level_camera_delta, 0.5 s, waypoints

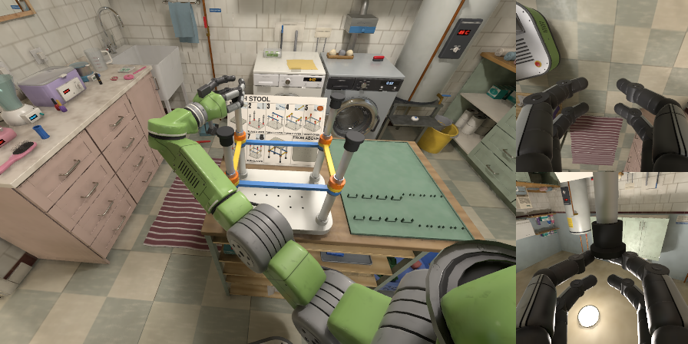R -62 264 604, 57 -8 82, -82 -3 57, 13, tips 18 -16 147, 18 14 146, -18 15 146, -18 -15 146. L -597 656 -86, 0 100 0, -100 0 2, 34, tips 18 25 146, 18 -25 146, -18 -25 147, -18 25 147. Base. Head -13 46. Camera 676, 0 71 70, 100 0 0

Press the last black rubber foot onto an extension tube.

R497488507496499498515t501493500i500513502m500506500r500494500 L499500504499500500501t500500500i500500500m500500500r500500500 B500500500
